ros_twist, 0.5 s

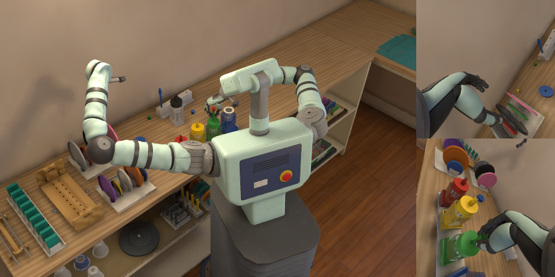R 446 17 157, 4 -2 -100, 48 88 0, 7, tips 13 28 105, 20 47 106, 6 49 105. L 485 460 341, 0 0 -100, -99 -14 0, 60, tips 13 -3 104, 20 -75 105, 6 -76 105. Base. Camera -902 561 1361, 68 -26 -68, -36 -93 0

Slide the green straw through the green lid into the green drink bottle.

right_twist: {linear: {x: 0.000, y: 0.001, z: -0.046}, angular: {x: 0.00, y: 0.00, z: 0.00}}
right_gripper: {position: 0.000}
right_thumb: {thumb_x: 0.001, thumb_y: -0.004, thumb_z: 0.000}
right_index: {index_x: 0.000, index_y: 0.000, index_z: 0.000}
right_middle: {middle_x: 0.001, middle_y: 0.003, middle_z: 0.000}
left_twist: {linear: {x: 0.000, y: 0.000, z: 0.000}, angular: {x: 0.00, y: 0.00, z: 0.00}}
left_gripper: {position: 0.060}
left_thumb: {thumb_x: 0.000, thumb_y: 0.000, thumb_z: 0.000}
left_index: {index_x: 0.000, index_y: 0.000, index_z: 0.000}
left_middle: {middle_x: 0.000, middle_y: 0.000, middle_z: 0.000}
cmd_vel: {linear: {x: 0.000, y: 0.000}, angular: {z: 0.000}}
